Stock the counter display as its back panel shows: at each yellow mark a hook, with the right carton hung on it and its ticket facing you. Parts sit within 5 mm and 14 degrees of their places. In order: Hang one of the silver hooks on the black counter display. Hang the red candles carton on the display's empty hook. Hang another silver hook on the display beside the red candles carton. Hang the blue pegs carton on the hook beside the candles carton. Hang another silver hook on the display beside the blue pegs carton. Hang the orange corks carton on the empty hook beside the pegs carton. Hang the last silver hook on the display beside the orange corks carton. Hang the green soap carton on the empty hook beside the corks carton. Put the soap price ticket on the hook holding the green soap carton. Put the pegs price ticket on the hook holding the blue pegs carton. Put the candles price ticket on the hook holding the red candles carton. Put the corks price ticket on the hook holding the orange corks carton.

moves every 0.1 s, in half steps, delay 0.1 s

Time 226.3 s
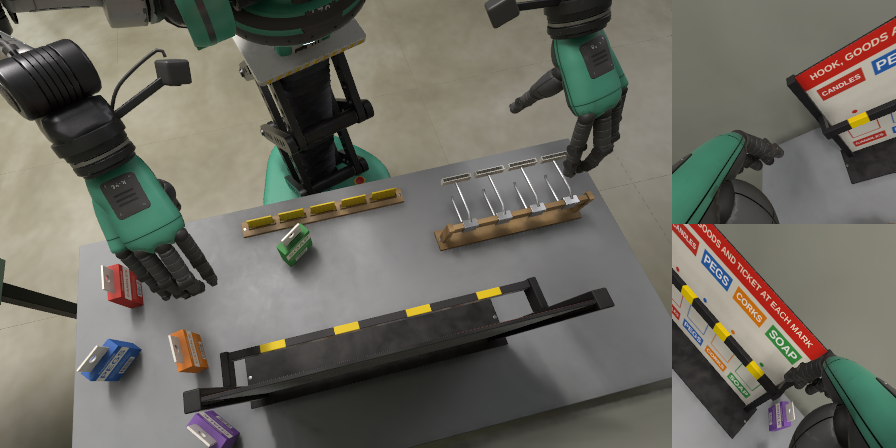C567 R452613291500600499548499412096t515488623i521606624m504606625r487607622l472604602e375583365 L570610327500600500453500588096t515512623i521394624m504394625r487393622l472396602e592602417

hold
R500506500 L500506500e498518493
R501522498e500526494 L501522498e495550482
R502542499502500501500e501550490 L501544496502500501500e493580473
R503554497e500568485 L501558496e494596469
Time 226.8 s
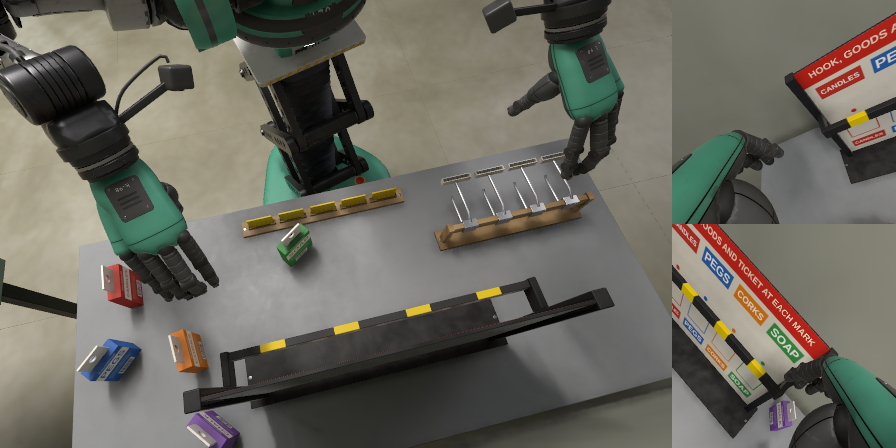C567 R452617291500600499548499412096t515488623i521606624m504606625r487607622l472604602e375588364 L570615327500600500452500588096t515512623i521394624m504394625r487393622l472396602e592611414

R501558496e498580485 L501560498e492600469
R501546498e500574487 L500546500e493584473
R499538504e500570487 L498536501e493574473
R498528506e501564490 L497524503e491566468
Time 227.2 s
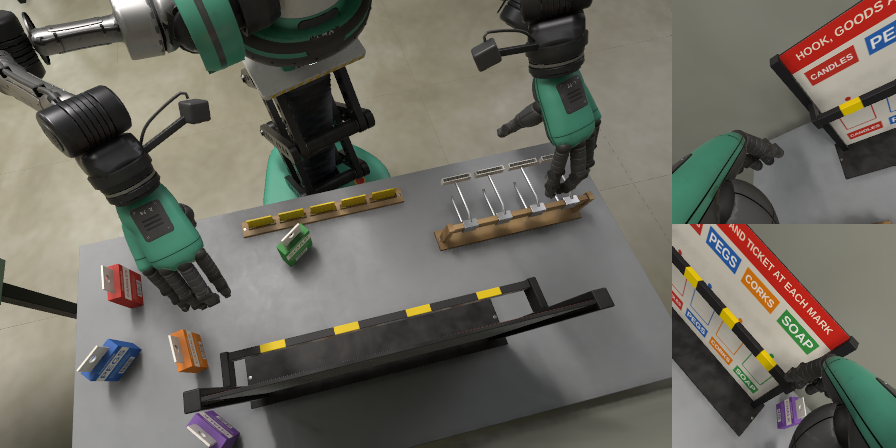C567 R452627290500600500547500412096t515488623i521606624m504606625r487607622l472604602e375600362 L570625327500600500452499588096t515512623i521394624m504394625r487393622l472396602e591626410

R498512506498500499500e502546492 L496510505e488554469
L499498504498500499500e490526483
L499494502e495506494
hold
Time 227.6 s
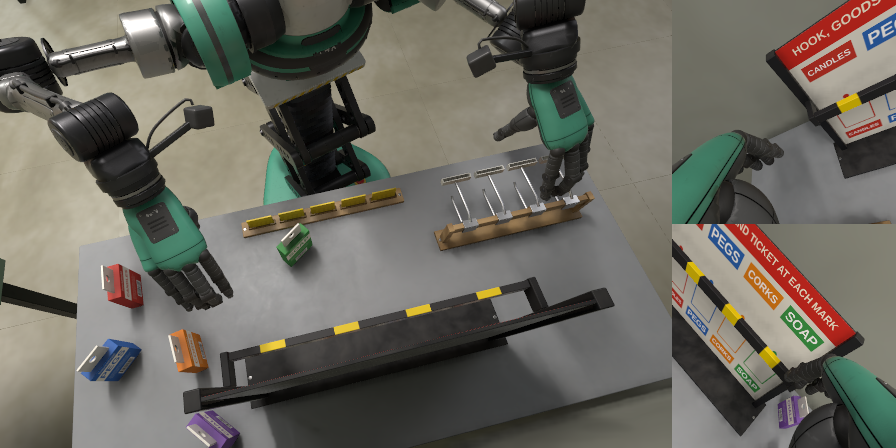C567 R452629291500600499547499412096t515488623i521606624m504606625r487607622l472604602e375610360 L570627327500600499452500588096t515512623i521394624m504394625r487393622l472396602e589636404

hold
hold
B500501497
B498505485
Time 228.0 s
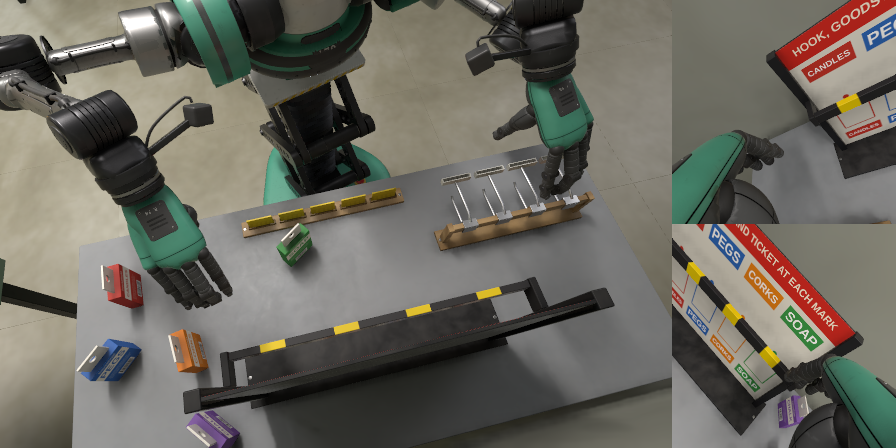C567 R452629291500600499547499412096t515488623i521606624m504606625r487607622l472604602e375609360 L570627327500600499452501588096t515512623i521394624m504394625r487393622l472396602e589636404

B495512467
B492519450
B490523439
B490525434
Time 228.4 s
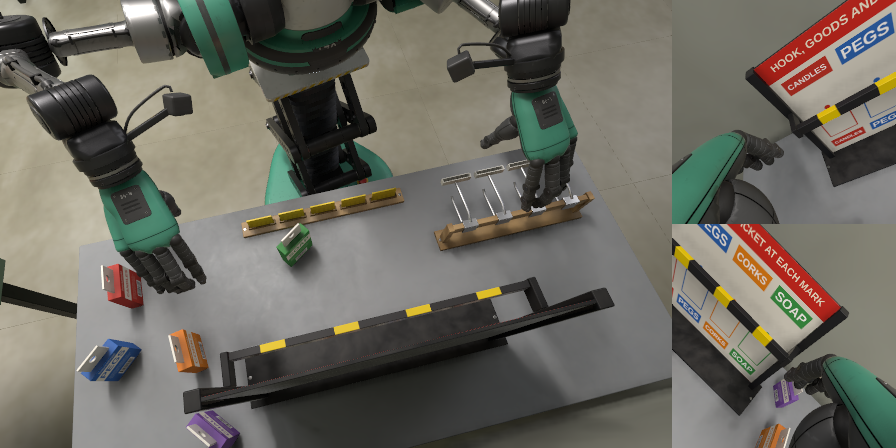C567 R438629301500600499536499407096t515488623i521606624m504606625r487607622l472604602e371609379 L560627322500600499464500593096t515512623i521394624m504394625r487393622l472396602e588636396

B491524437
B493520447
B495513464
B498505483
